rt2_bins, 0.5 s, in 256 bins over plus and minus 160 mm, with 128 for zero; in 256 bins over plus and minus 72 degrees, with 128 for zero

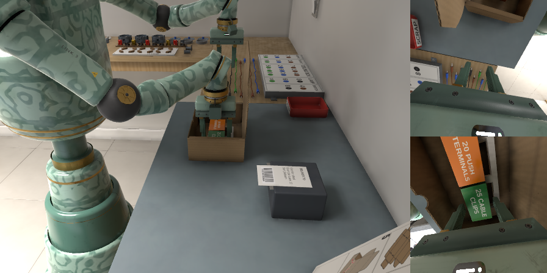R 450 22 42, 1 0 -100, 100 1 1, 63. L 466 305 172, 0 0 -100, -100 -1 0, 36. Base. Camera 506 -801 518, -9 86 -50, 100 10 -2

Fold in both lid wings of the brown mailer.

0 128 112 206 131 128 128 137 128 128 128 128 128 128 171 128 128 128
